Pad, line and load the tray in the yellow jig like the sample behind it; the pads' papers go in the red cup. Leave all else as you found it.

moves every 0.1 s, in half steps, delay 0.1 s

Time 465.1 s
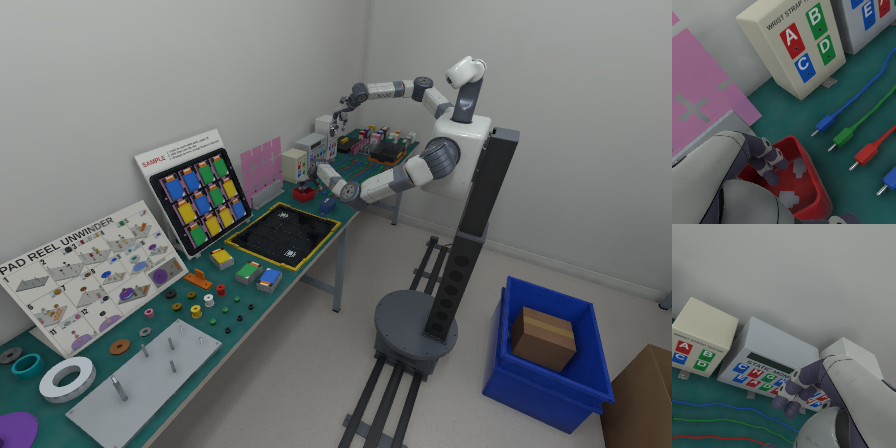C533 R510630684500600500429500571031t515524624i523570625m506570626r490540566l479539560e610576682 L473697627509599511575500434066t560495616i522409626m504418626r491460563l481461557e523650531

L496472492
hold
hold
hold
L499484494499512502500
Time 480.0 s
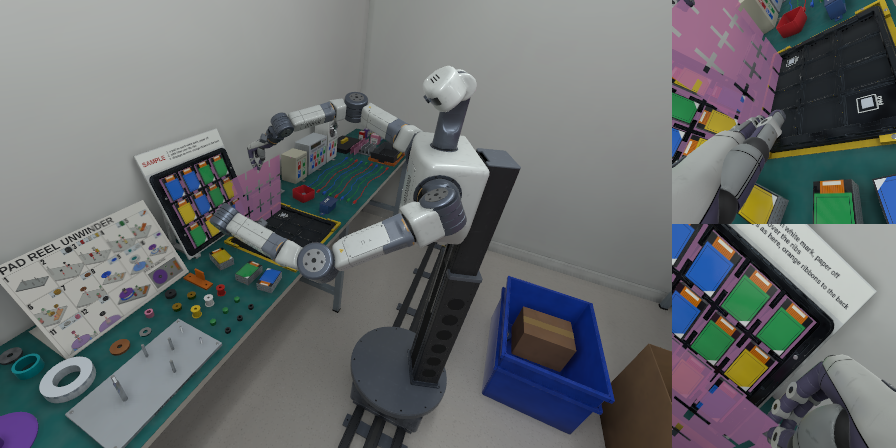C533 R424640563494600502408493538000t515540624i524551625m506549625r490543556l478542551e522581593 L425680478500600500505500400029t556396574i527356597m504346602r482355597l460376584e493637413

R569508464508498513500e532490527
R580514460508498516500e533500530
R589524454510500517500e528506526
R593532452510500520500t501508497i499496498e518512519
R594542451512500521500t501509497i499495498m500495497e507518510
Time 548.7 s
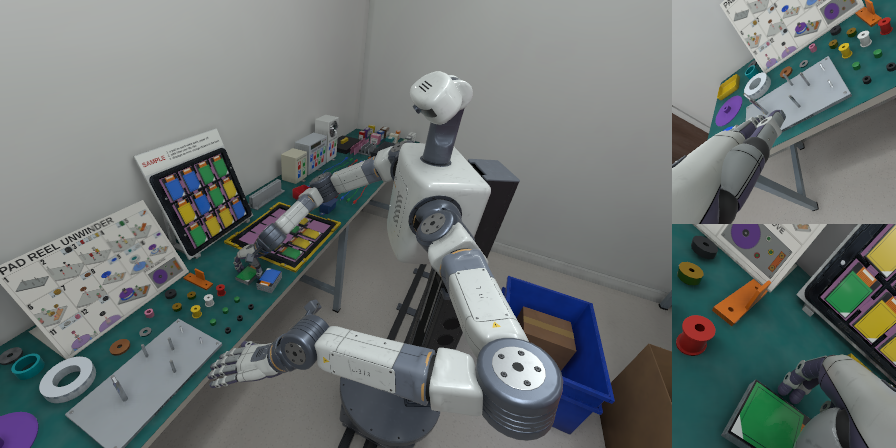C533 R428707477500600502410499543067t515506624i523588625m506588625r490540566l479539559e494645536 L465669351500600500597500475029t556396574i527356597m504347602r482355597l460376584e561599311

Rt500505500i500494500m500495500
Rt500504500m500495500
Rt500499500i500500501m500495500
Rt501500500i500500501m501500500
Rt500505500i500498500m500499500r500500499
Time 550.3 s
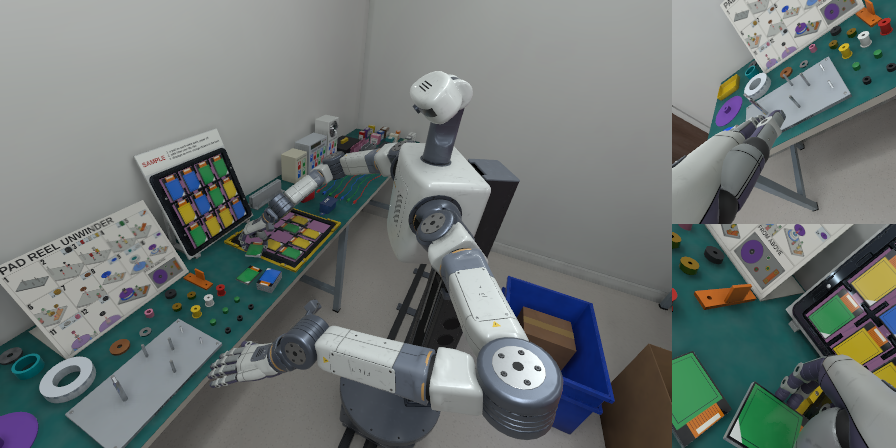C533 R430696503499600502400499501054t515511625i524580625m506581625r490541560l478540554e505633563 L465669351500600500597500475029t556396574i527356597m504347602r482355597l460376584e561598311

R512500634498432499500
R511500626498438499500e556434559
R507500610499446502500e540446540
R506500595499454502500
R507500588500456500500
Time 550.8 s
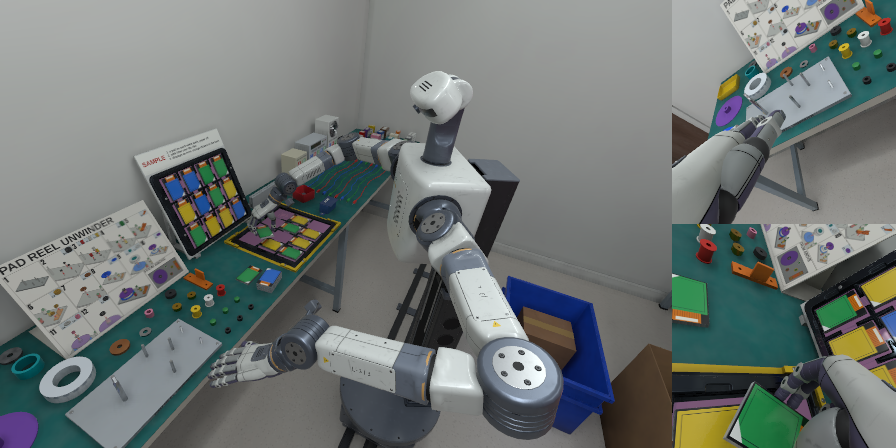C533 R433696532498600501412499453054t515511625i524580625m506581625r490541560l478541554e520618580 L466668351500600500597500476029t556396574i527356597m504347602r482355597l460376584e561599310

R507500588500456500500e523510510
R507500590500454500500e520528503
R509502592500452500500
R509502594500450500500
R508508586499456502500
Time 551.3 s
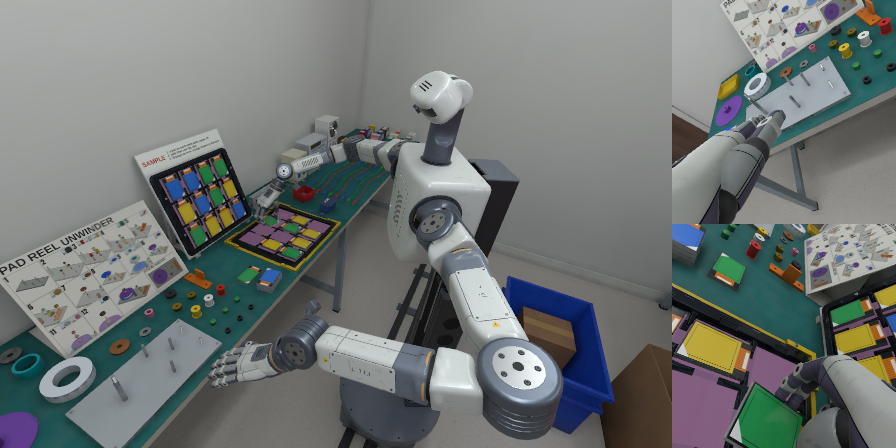C533 R434696554498600501434499425054t515511625i524580625m506581625r490541560l478541554e525621582 L465668351500600500597500475029t556396574i527356597m504347602r482355597l460376584e561598310

R505518566499466502500
R505532544500476500500
R503538530500484500500
R501532518501490498500t501506499i499497500r500501499
R501518508
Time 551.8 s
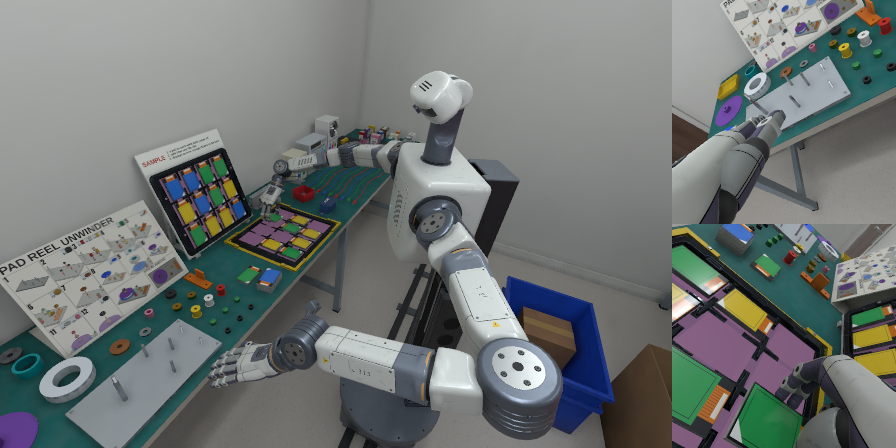C533 R436702566498600499453498412054t515511625i524580625m506581625r490541560l478541554e520626578 L465669351500600500597500476029t556396574i527356597m504347602r482355597l460376584e561598310

hold
hold
hold
R500508503
R500514503500502500500
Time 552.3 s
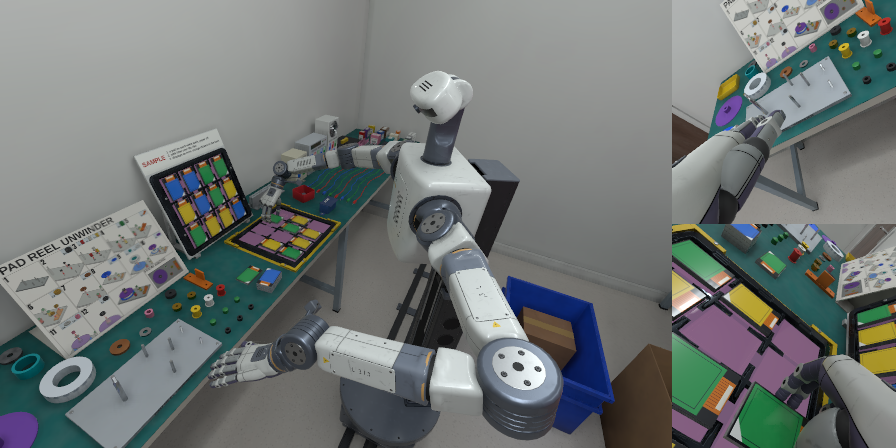C533 R436703567498600500454499411055t515511624i523580625m506581625r490542559l478541554e519627577 L465669351500600500597500475029t556396574i527356597m504347602r482355597l460376584e561598311

R500520503
R500516500
R500510500
hold
hold
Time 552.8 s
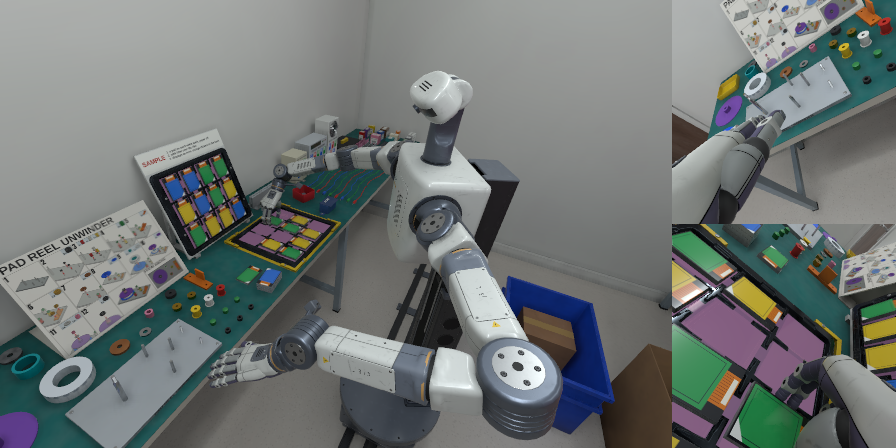C533 R436707567498600500453499412055t515511624i523580625m506581625r490542559l478541554e518629576 L465669351500600500597500475029t556396574i527356597m504347602r482355597l460376584e561599311

Rt500505500i500497500
Rt500502500i500499500m500499500
Rt500499500i500501500m500501500
Rt500497500i500503500m500504500
Rt500495500i500506500m500506500
Rt500495500i500506500m500506500r500499503l500499502
Rt500497500r500498503l500499504
Rr500498504
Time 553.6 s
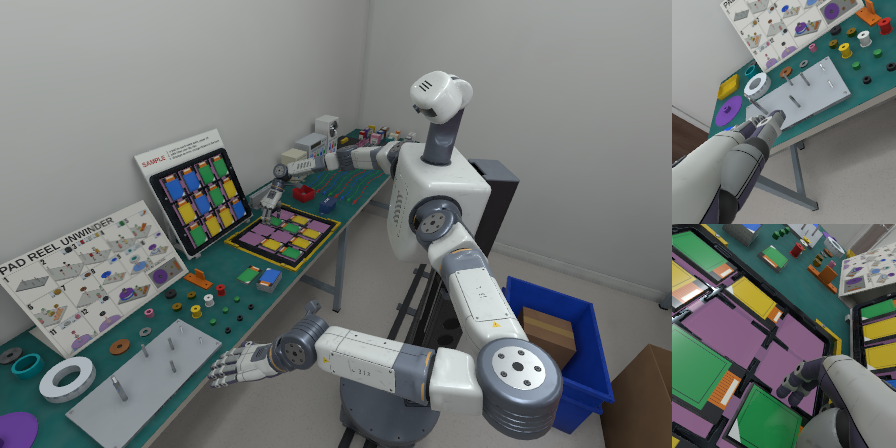C533 R436707567498600500453499412066t515506624i524586625m506587625r490541560l478540555e518629576 L465669351500600500597500476029t556396574i527356597m504347602r482355597l460376584e561598311

Rt500501500r500499503l501499503
R499496502l501500502
R500490500r500500502
R500480500r500500502
R500474500l500500501
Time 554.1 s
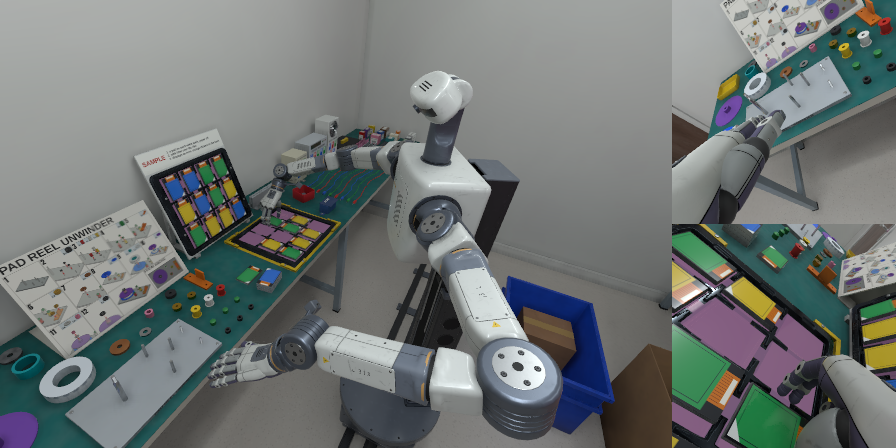C533 R436706568498600500453499412067t515506624i524587625m506588625r490540564l479539559e518629576 L465669351500600500597500476029t556396574i527356597m504347602r482355597l460376584e561598310

R500470503
R501468496500502500500
R497466468500516500500e522472524
R494464435500530500500
R491476406500544500500
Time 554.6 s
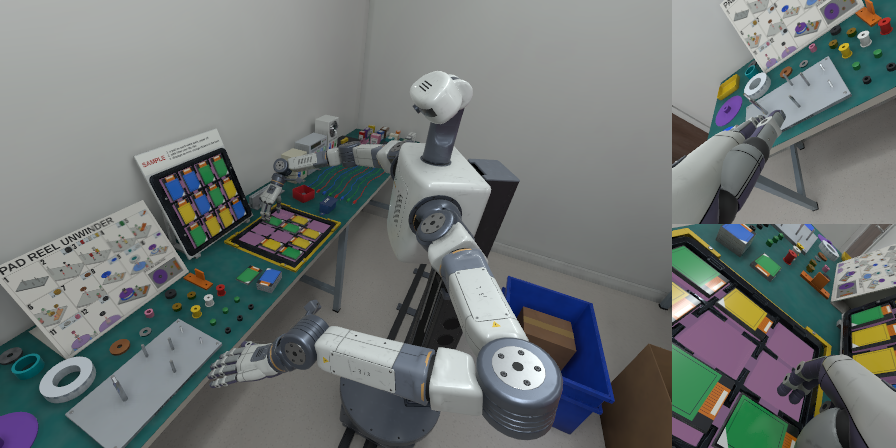C533 R435699566498600500450499413067t515506624i524587625m506588625r490540566l478539560e521625579 L465669351500600500597500476029t556396574i527356597m504347602r482355597l460376584e561599310

R490488390500552500500
R490498390500554500500
R491498396499550502500
R490500403497546500500
R492500404497544500500e478516483
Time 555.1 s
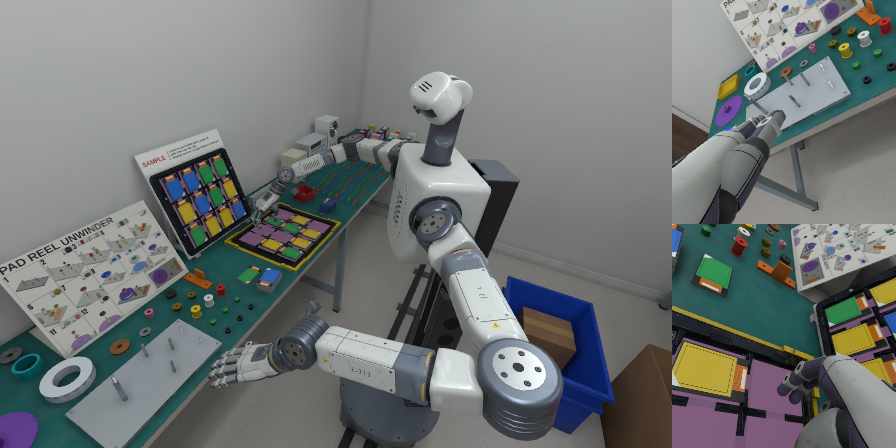C533 R433696542498600501421500439067t515506624i524587625m506588625r490540566l478539560e524620582 L465669351500600500597500476029t556396574i527356597m504347602r482355597l460376584e561599311

R490500400498548499500e478544473
R491500396500552500500e474570461
R487500388502558501500e462580444
R484498375502562501500e442578424
R482498364502568501500e427574400
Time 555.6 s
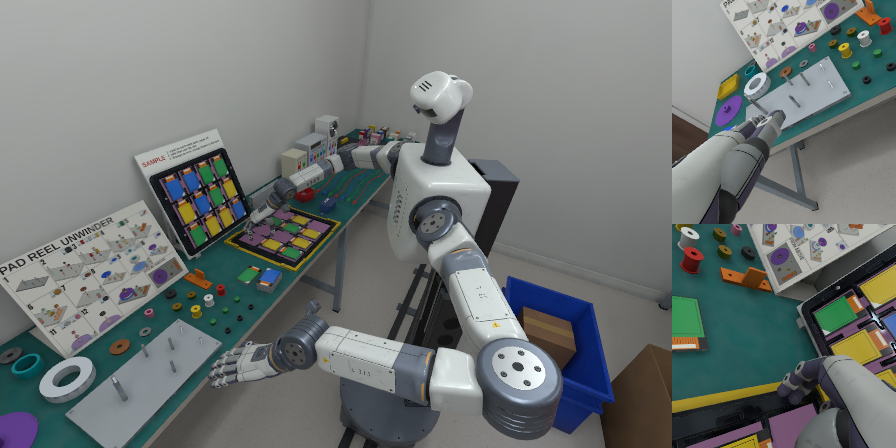C533 R431696518499600501404500473067t515506624i524587625m506588625r490540566l478539560e518630575 L466669351500600500597500475029t556396574i527356597m504347602r482355597l460376584e561599311

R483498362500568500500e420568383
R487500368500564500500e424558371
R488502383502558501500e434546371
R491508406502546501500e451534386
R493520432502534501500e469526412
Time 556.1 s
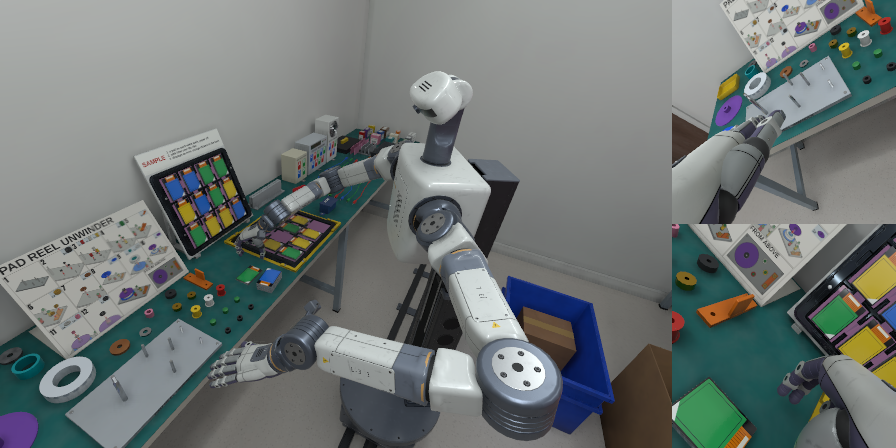C533 R428696487500600501403499525067t515506624i524587625m506588625r490540566l478539560e501645549 L465669351500600500597500475029t556396574i527356597m504347602r482355597l460376584e561599311

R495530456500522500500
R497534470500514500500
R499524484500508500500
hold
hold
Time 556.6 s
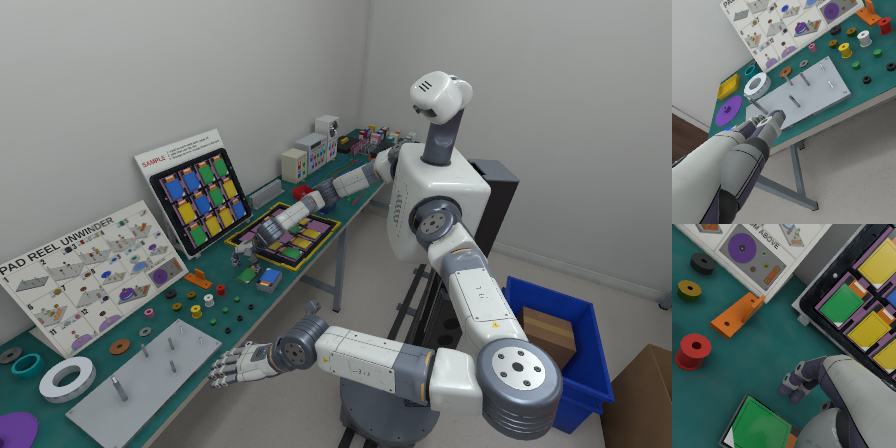C533 R427701476500600502410499543067t515506624i524587625m506588625r490540566l478539560e497650534 L465669351500600500597500475029t556396574i527356597m504347602r482355597l460376584e561599311

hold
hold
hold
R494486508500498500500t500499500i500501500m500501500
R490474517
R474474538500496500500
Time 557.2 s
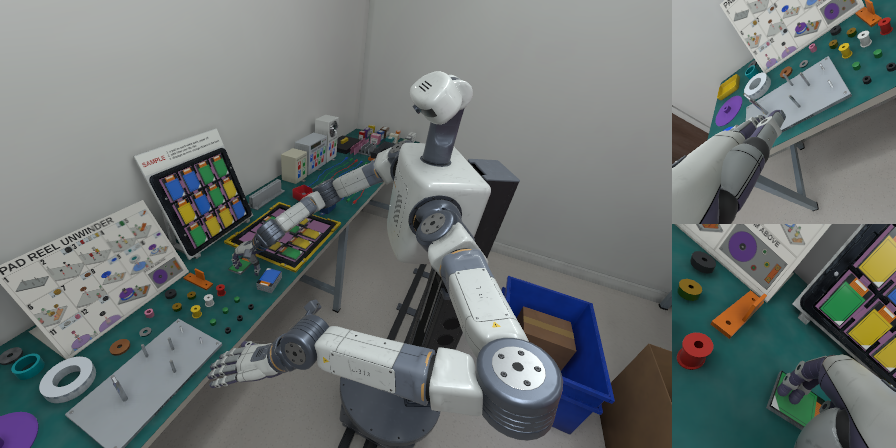C533 R427701476500600502410499543067t515506624i524588625m506588625r490540566l478539560e497650534 L465669351500600500597500476029t556396574i527356597m504347602r482355597l460376584e561599311

R465488554501494498500
R462500561
R466508552500496500500
R477518538
R484522525500496500500
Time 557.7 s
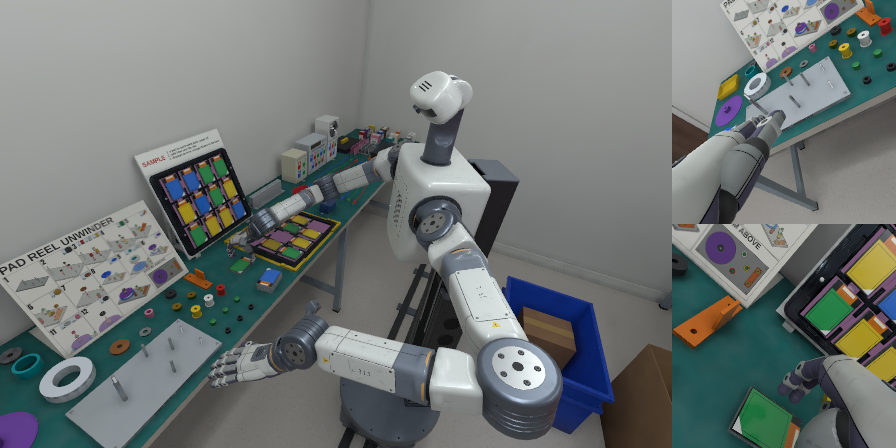C533 R420699487500600502408499540068t515505624i524588625m506589625r490540566l478539560e497647540 L465669351500600500597500476029t556396574i527356597m504347602r482355597l460376584e561599311

R493518512500498500500
R496508505
hold
hold
R501510498e497496500
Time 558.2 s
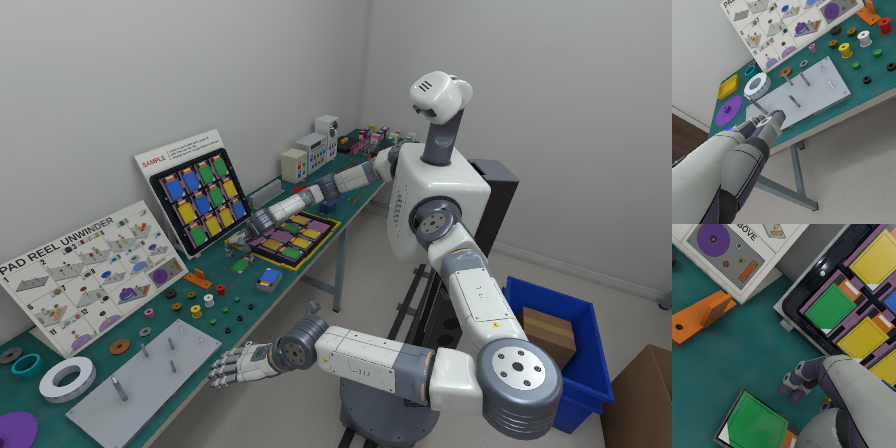C533 R417702491500600502408499539068t515505624i524588625m506589625r490540566l478539560e498647541 L465669351500600500597500476029t556396574i527356597m504347602r482355597l460376584e561599311

R501518498
R500524500
R500524500
R500526500
R500524500
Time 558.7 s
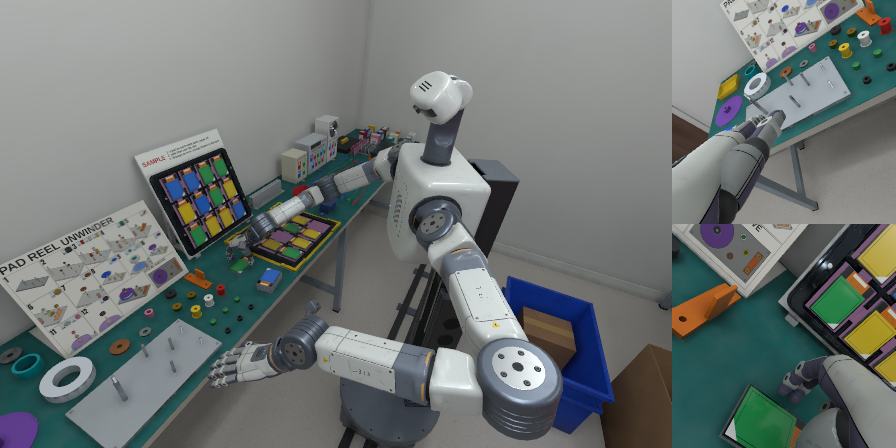C533 R417706490500600502408499539068t515505624i524588625m506589625r490540566l478539560e498648540 L465669351500600500597500476029t556396574i527356597m504347602r482355597l460376584e561599311

R500516500
hold
hold
Rt500507500i500495500m500495500
hold
Ri500495500
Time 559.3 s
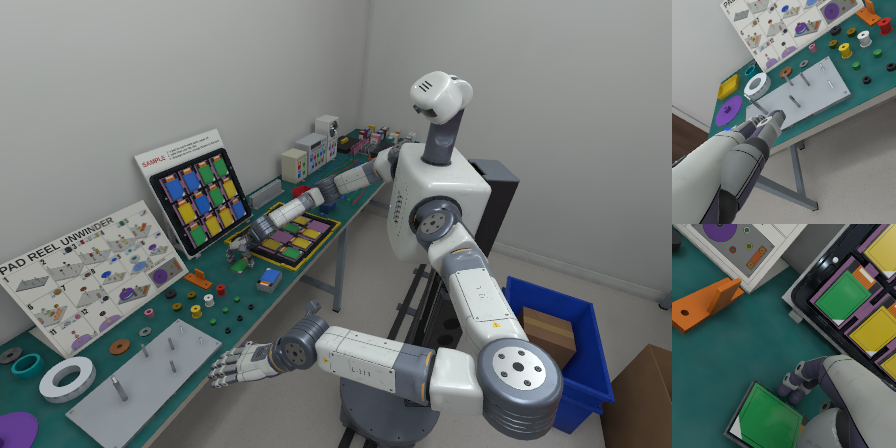C533 R417708490500600502408499539065t515506624i524586625m506587625r490540566l478539560e499649539 L466669351500600500597500475029t556396574i527356597m504347602r482355597l460376584e561599311

Rt500506500i500495500m500495500
Rt500506500i500495500m500495500
Ri500495500m500495500
Rt500505500i500495500m500495500
Rt500501500i500495500m500501500
Rt500504500i500499500m500499500
Rt501509500i500498500m500497499r500501498l501500498
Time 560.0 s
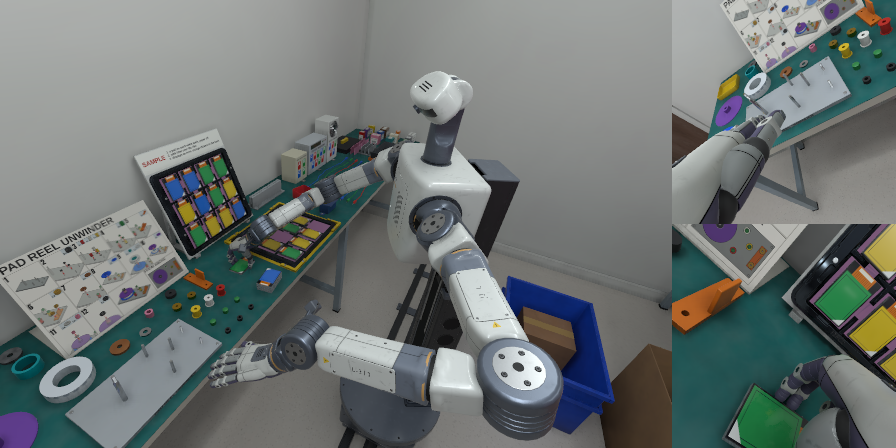C533 R417708490500600502408499539056t515509624i524580626m506581626r490540566l478539560e499649539 L466669351500600500597500475029t556396574i527356597m504347602r482355597l460376584e561599311

Rt501511500i500497500m500495499r500500497
Rm500496499l501500497
Ri499495499m500496499r500500497
Rm500495499r500500497l501500497
hold
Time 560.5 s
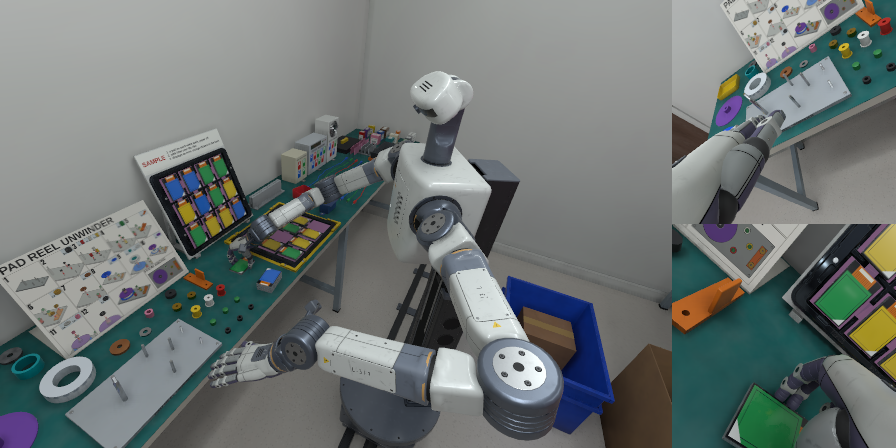C533 R417708490500600502408499539054t515511624i524580625m506580625r490540562l479539557e499649539 L466669351500600500597500475029t556396574i527356597m504347602r482355597l460376584e561599311

Ri500496500r500500497l500500498
Rl500500498
hold
R500500500r500501498l500501498
R499492502
R501472508500498500500
R504450521500492500500t500510499r500501499l500501499
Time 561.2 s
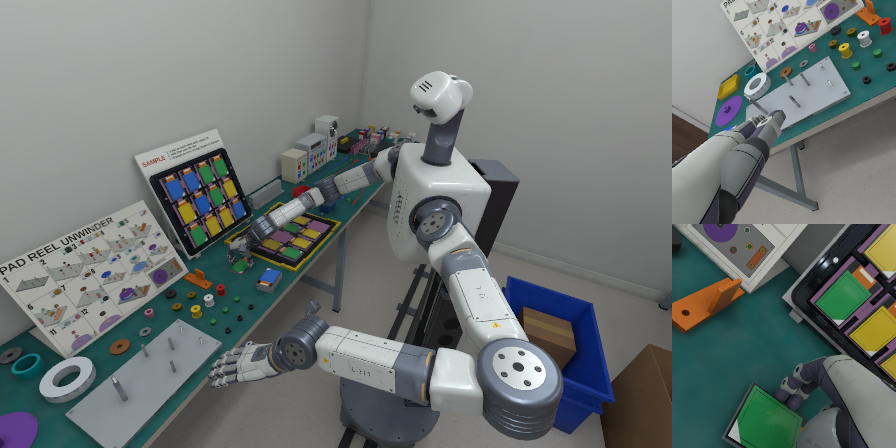C533 R417708491500600502408499539054t515511625i524580625m506580625r490540558l479540553e499648540 L465669351500600500597500475029t556396574i527356597m504347602r482355597l460376584e561599311

R512438547500478500500
R521440576500466500500
R530458607500452500500r499501499l500501499e559448624
R537480628500442500500e579440632
R540498637500436500500e588436623
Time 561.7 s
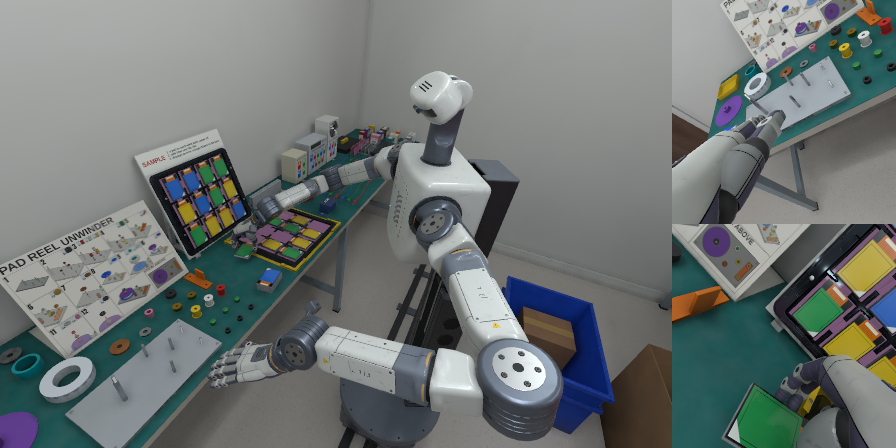C533 R421696503500600502402499520054t515511624i524580625m506580625r490541557l478541552e505642556 L465669351500600500597500475029t556396574i527356597m504347602r482355597l460376584e561599311

R540500637498436499500r500502499e586432605
R537500630498440499500
R533500622497444500500
R531500616499446502500
R530500610500450500500
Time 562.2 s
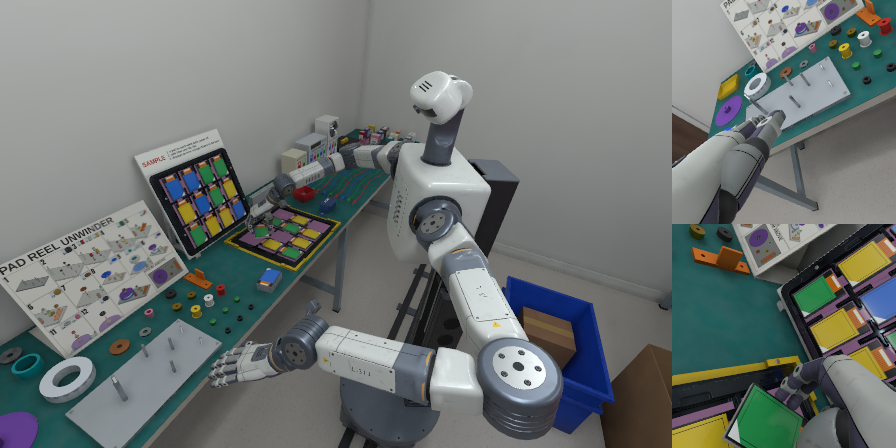C533 R430696534499600502405500470054t515511624i524580625m506580625r490543556l478542551e523627580 L466669351500600500597500476029t556396574i527356597m504347602r482355597l460376584e561599311

R529500604500452500500
R530500607500450500500
R530500610500448500500
R532500614500446500500
R532500611500446500500
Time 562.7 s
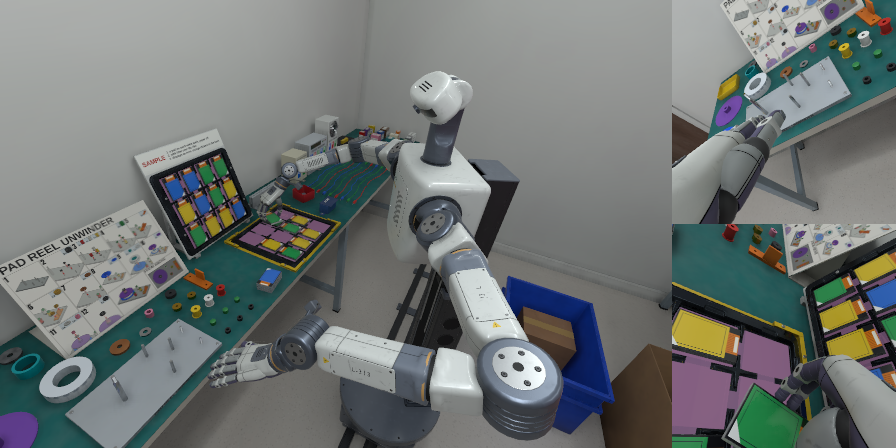C533 R437696560498600501424500435054t515511624i524580625m506580625r490543556l478542551e531622585 L465669351500600500597500476029t556396574i527356597m504347602r482355597l460376584e561599310

R527506598499452502500
R520518573500462500500
R514530548500474500500
R510536530501482498500
R506530519500490500500
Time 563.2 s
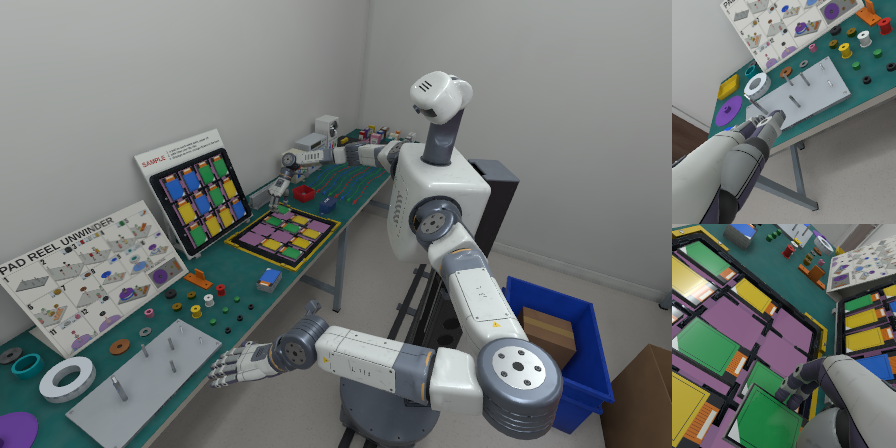C533 R443699581498600500451498413054t515511624i524580625m506580625r490543556l478542551e526627581 L465669351500600500597500476029t556396574i527356597m504347602r482355597l460376584e561599311

R503518510
hold
hold
hold
R502510501
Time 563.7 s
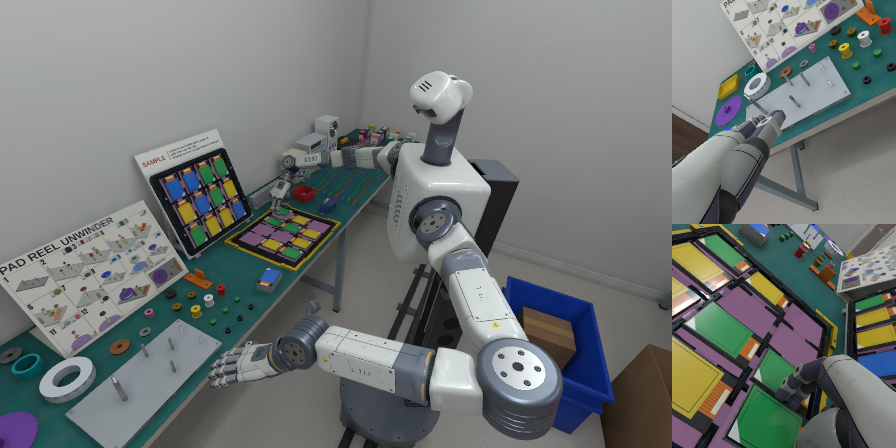C533 R444703583498600499455498411054t515511624i524580625m506580625r490543556l478542551e523629579 L465669351500600500597500475029t556396574i527356597m504347602r482355597l460376584e561599311

R502518501500502500500
R502524501
R502518501
R500510500
R500504500
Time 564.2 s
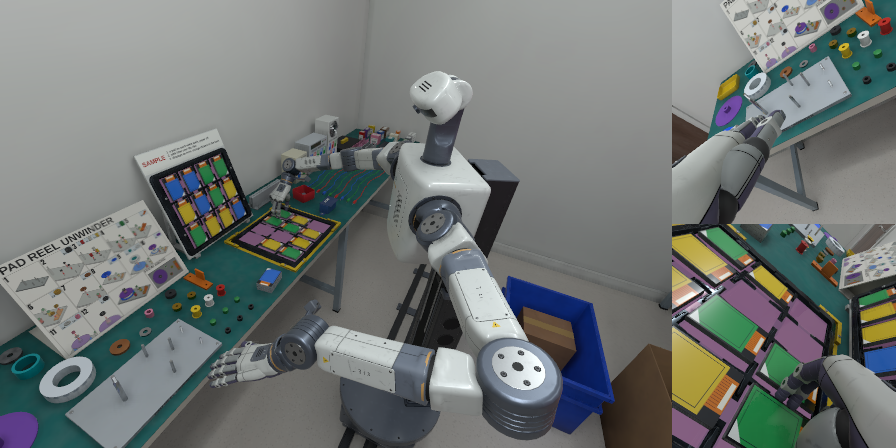C533 R444706584498600499454498411054t515511624i524580625m506580625r490543556l478542551e522631577 L465669351500600500597500475029t556396574i527356597m504347602r482355597l460376584e561599311

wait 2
Rt500505500i500498500m500498500
Rt500500501i500499500m500499500
Rt500498500i500502500m500502500
Rt500496500i500504500m500504500
Rt500496500i500505500m500505500
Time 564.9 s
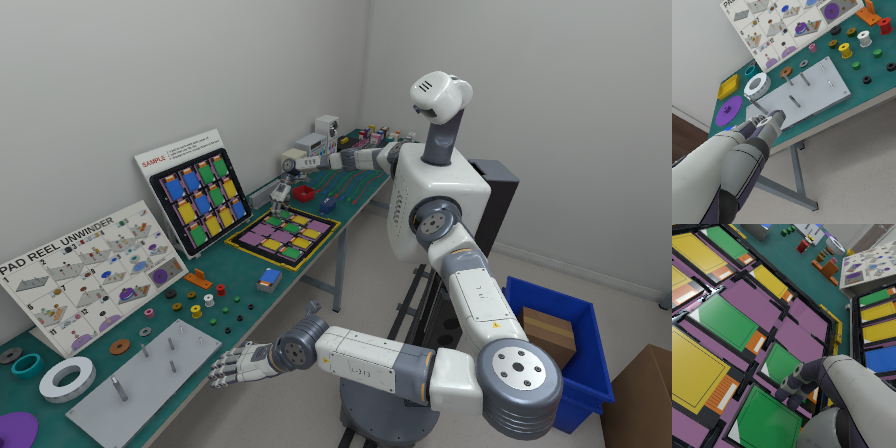C533 R444706584498600499454498411056t515509625i524580626m506580625r490543556l478542551e522631577 L465669351500600500597500476029t556396574i527356597m504347602r482355597l460376584e561599311

Rt500497500
Rt500497500
hold
R502498501t500497499
R502492501t500496499
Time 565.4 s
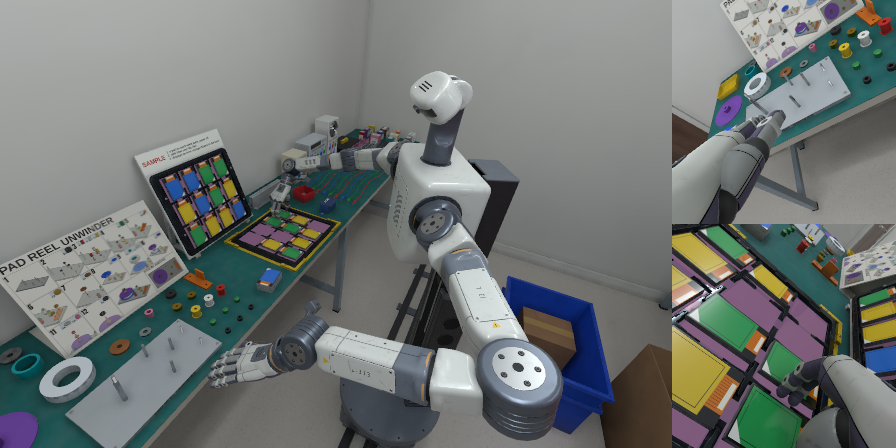C533 R444707584498600499454498411063t515507625i524585626m506585625r490543556l478542551e522631577 L465669351500600500597500476029t556396574i527356597m504347602r482355597l460376584e561599310

R500486503
R500478503
R500472500t500497500
R500468500t500501500i500501500m500501500r500499502l500499501
R504462488500506500500t500503501r500498504l501498503e526470525
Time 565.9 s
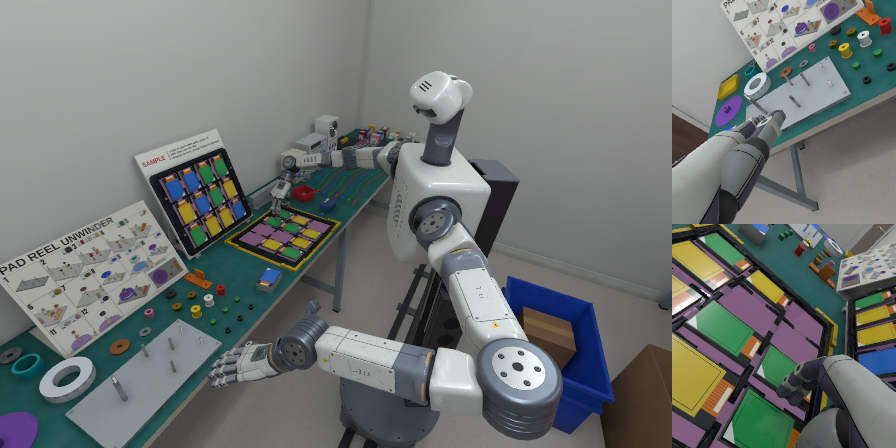C533 R444701584498600499454498411067t515503624i524585626m507585625r490543556l478542551e524629579 L465669351500600500597500475029t556396574i527356597m504347602r482355597l460376584e561599311

R513452472500518500500r500496505l501498506
R527440450500528500500r500498506l501499504
R538428433498538499500r500499504
R546420422500542497500t500501500l500500502
R549422414500546497500r500500502
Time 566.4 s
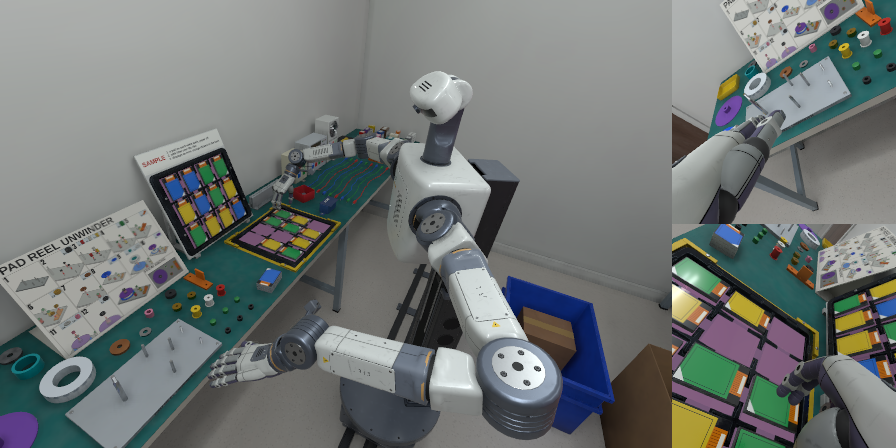C533 R449689575498600500437499422064t515506625i524586626m507586625r490540563l479540556e537619588 L465669351500600500597500475029t556396574i527356597m504347602r482355597l460376584e561599311

R552430411498546499500r500500502
R555438406497548500500r500500502l500500502
R554446411496546499500r500500502
R550454420497542498500
R540464437497534498500l501499501
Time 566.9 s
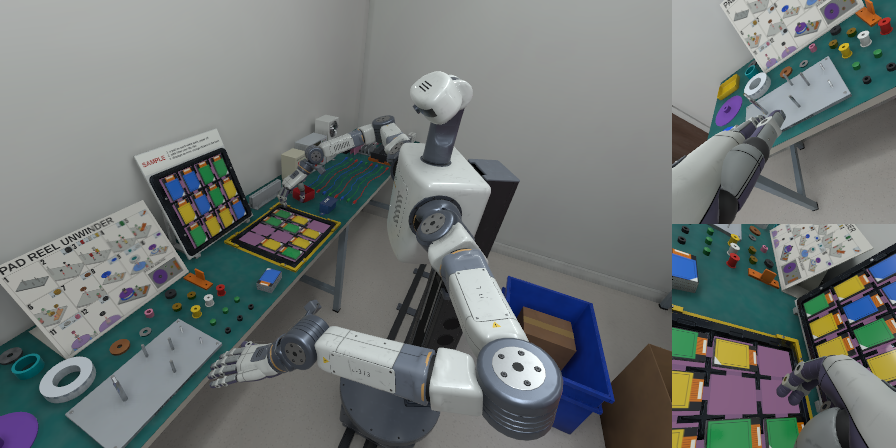C533 R462674554499600501413500451064t515507625i524586626m507586625r490540566l478540559e555602593 L466669351500600500597500476029t556396574i527356597m504347602r482355597l460376584e561599311

R529474454498524499500
R517484470498516499500
R508492486
hold
hold
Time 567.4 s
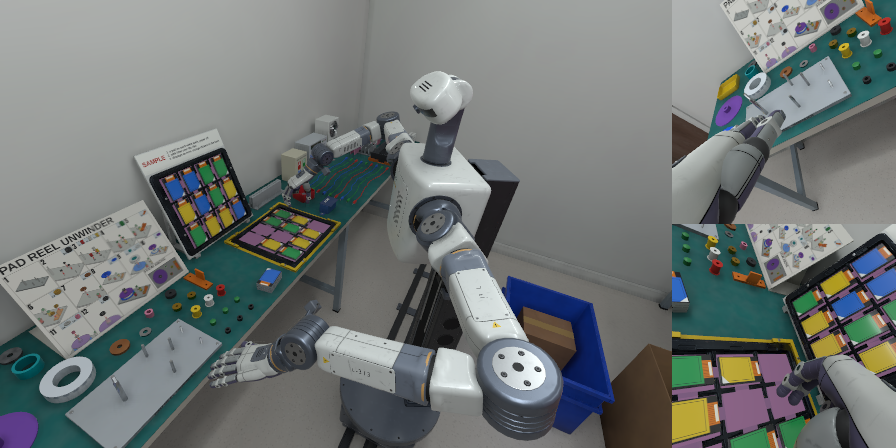C533 R467669546500600500406500465064t515507625i524586626m507586625r490540566l479539560e559597593 L465669351500600500597500475029t556396574i527356597m504347602r482355597l460376584e561599311

hold
Lt503502501i500502502l500500499
Lt517516509i499509509m500506506r500509508l500501500
Lt522544527i498518517m501519515r502548523l502522516
Lt504572543i497533524m502533520r506591505l511562515
Lt464590542i498526518m502534515r507591467l517581486
